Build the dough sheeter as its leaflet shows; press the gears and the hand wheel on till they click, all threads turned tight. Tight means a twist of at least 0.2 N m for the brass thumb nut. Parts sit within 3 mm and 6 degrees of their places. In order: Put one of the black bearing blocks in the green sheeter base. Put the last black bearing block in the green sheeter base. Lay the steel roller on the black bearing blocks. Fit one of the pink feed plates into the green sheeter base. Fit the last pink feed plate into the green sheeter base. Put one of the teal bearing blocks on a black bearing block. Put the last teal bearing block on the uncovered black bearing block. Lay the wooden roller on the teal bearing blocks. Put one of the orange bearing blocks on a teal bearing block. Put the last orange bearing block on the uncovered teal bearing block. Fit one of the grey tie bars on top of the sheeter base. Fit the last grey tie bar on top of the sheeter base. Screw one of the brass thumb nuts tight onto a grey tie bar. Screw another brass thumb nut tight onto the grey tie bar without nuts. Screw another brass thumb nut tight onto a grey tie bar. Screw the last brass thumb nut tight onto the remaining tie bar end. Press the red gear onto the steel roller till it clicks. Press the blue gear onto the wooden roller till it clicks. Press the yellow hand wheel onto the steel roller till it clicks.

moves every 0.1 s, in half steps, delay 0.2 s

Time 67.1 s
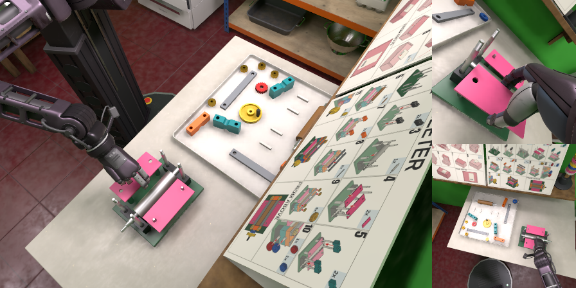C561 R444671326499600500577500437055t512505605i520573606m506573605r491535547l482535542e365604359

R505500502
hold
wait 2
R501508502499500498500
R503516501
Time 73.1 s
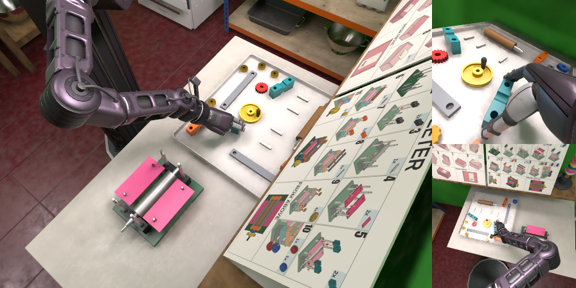C561 R503687374517591538592500460080t512489603i520589604m506590605r492534556l482533550e431605338

hold
Rt500504501m500494500
Rt500505502i500496502m500497501
Rt500512502i500492502m500493501r500500498l501500499
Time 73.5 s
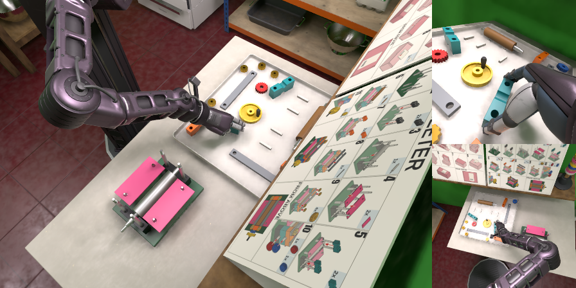C561 R503687374517591538592500460080t513493604i520590604m506587605r492534556l482533550e431605338

Rt500521502i499491502m500491501l501500498
R499496503t500522502i499492503m500490501r500500497
R501474502t500520502l501500498
R497450499t500518502i500490503m500488501r500500498l501500498
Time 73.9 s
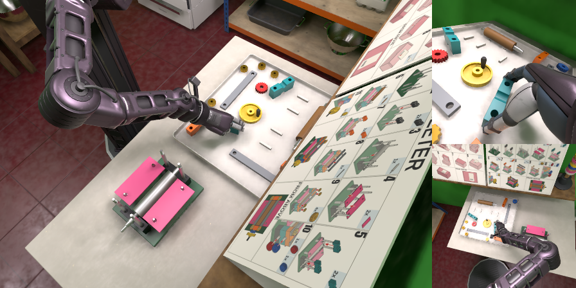C561 R503686374517591538592500460080t512495604i520589604m506588605r492534553l482533548e431605338

R487432486500502500500t501518502r500500498
R470426470500504500500r500500498l500500498
R454428451502506499500
R444430438502506499500m499489501r500500498l500500498
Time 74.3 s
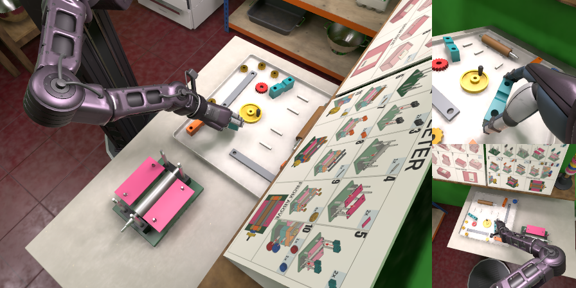C561 R500675371517591538591500458080t512495604i520589604m506587605r492534551l483533546e420601336

R440432431500506500500
R440432431500506500500
R439434429500508500500i499491503r500501498l500501499
R437436430500508500500
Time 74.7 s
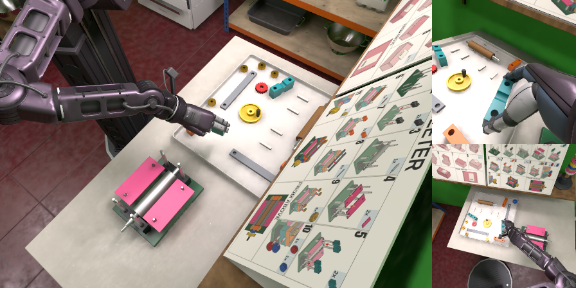C561 R489661358520591538589500454080t512495604i520589604m505587605r492533549l482533544e396601340

R436440427498508501500
R435448425498508501500
R434460423501508502500
R430470420500508500500e455476531
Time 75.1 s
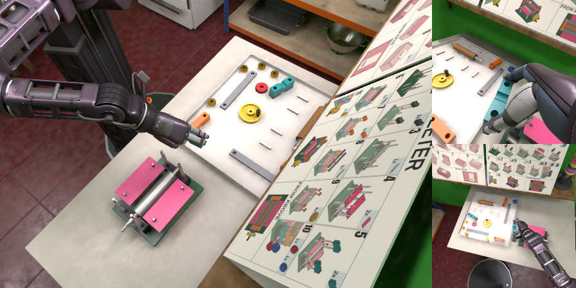C561 R476649342522591536586500449080t512494604i520588605m505587606r492534548l482534544e381597347

R428480415500508500500e460488528
R425490414500510500500e468510522
R426500416500510500500
R429506417500508500500m501490500r500501499l500501499
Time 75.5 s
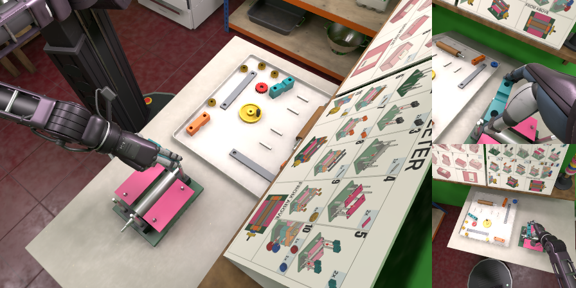C561 R461645325524591535583500444080t512494604i520588605m505587606r492534548l482534544e372596352

R429508417499508503500
R432508420499508503500
R445516438498508501500
R465524459
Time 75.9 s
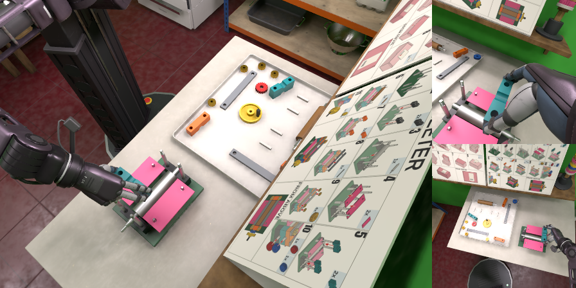C561 R445646306526590533579500438080t512494604i520588605m505587605r492535547l482535543e370600354

R485518483
R498506496
hold
hold
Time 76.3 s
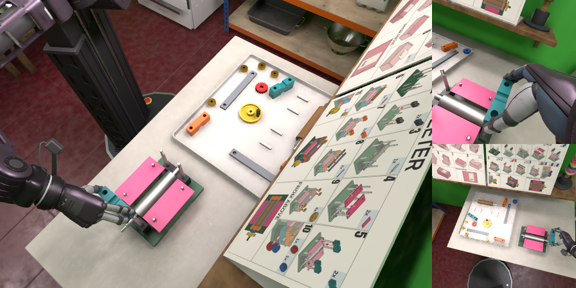C561 R441649302527591533578500437080t512494604i520588605m505587605r492535547l482535543e370603354

hold
hold
R505498502
hold
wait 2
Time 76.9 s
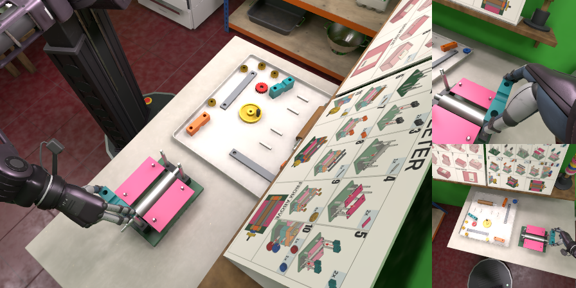C561 R442649302527591533578500437080t512494604i520588605m505587605r492535547l482535543e371602354

R501506502506502495500
R499516503509504491500
R501520502507504492500
R501520502i498491502m501490500r499501500
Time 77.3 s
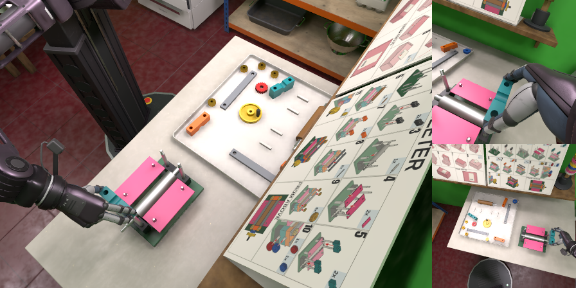C561 R442650302529589535577500437080t512494604i520588605m505587605r492535547l482535543e371604354

R501530502
R501544502
R503558501
R503562501
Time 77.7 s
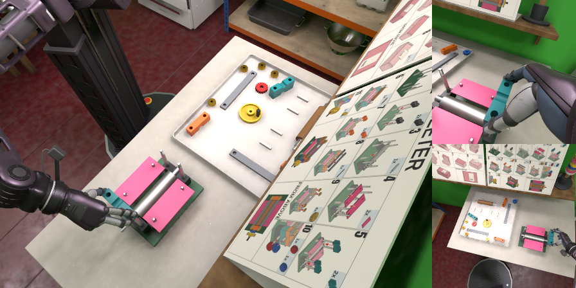C561 R442656303532588536576499436080t512494604i520588605m505586605r491536547l482535543e371608354

R501564502
R501560502
R502550504
R502534504
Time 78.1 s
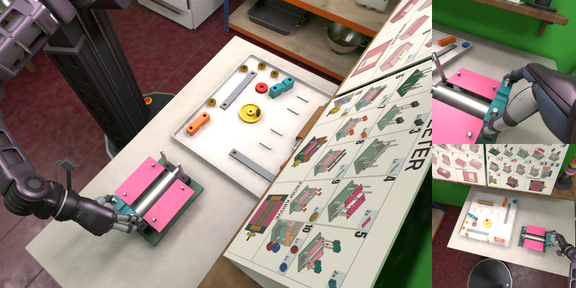C561 R442668302532587536576499435080t512494604i520588605m506586605r491536547l482535543e374614354

R500518504
hold
hold
hold
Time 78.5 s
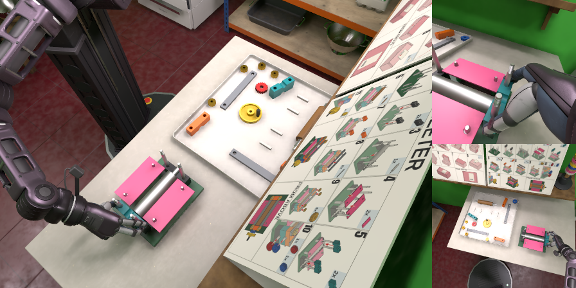C561 R442675302532588536576499435080t513494604i519588605m506586605r491536547l482535543e375617354

Rt500510502i500496502m500496501
Rt499500500i500501500m500499500
Rt500498500i500502499m500502500
Rt500497500m500502500
Rm500502500
hold
